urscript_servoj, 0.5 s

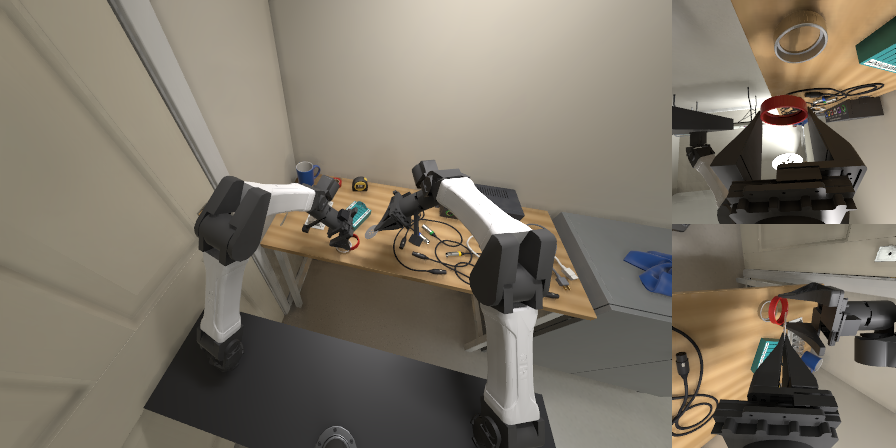R joints 22 46 55 60 49 31, 464 -2 962, -2 70 -72, 5 72 69, 0. L joints 16 31 97 31 44 -62, 465 85 873, 5 -76 -65, 100 5 2, 61. Camera 28 19 1501, 61 15 -78, 24 -97 0
servoj([0.3758, 0.8071, 0.9639, 1.0537, 0.8553, 0.5379]) # right
rq_move(255) # right
servoj([0.2822, 0.5338, 1.6924, 0.5339, 0.7760, -1.0898]) # left
rq_move(48) # left

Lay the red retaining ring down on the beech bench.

servoj([0.3964, 0.8245, 0.9708, 1.0160, 0.8579, 0.5516]) # right
servoj([0.3122, 0.5171, 1.7002, 0.5164, 0.7186, -1.1118]) # left
rq_move(62) # left
